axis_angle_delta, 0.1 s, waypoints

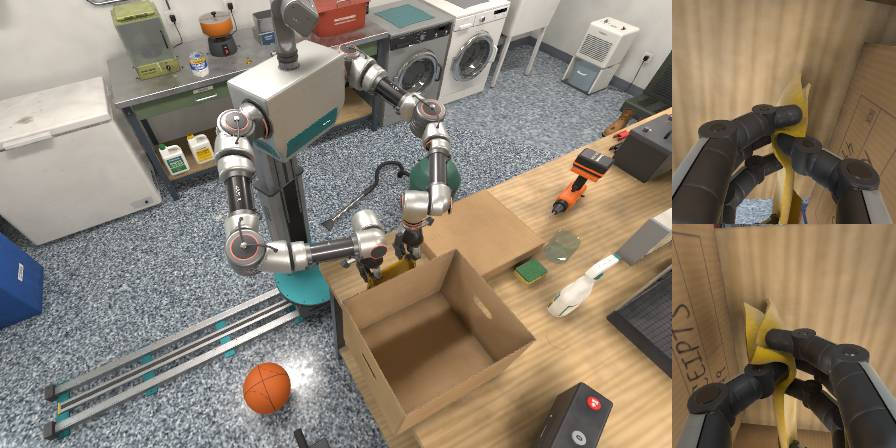R 542 -212 1023, 13 -1 -99, -93 35 -13, 0, tips 0 -5 142, 23 -4 140, 0 13 146, -23 2 143. L 593 -77 1024, 9 -8 -99, 93 -35 11, 0, tips 0 3 141, 23 4 141, 0 -15 147, -23 -3 144. Base. Camera 855 -732 2015, -42 48 -77, 78 63 -3

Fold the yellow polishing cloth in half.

right position: 0.0 -0.1 -0.1; rotation: -0.70 -0.19 -0.69 0.2; gripper: 0.0; thumb: 0.0 2.4 -1.6; index: 0.0 -0.2 -0.1; middle: 0.0 -2.1 -0.8; ring: 0.0 -0.8 -0.5
left position: 0.1 0.2 -0.1; rotation: 0.10 0.59 0.80 0.4; gripper: 0.0; thumb: 0.0 -2.1 -1.4; index: 0.0 0.2 -0.1; middle: 0.0 2.3 -0.9; ring: 0.0 1.1 -0.6
base: 0.0 0.0 0.0
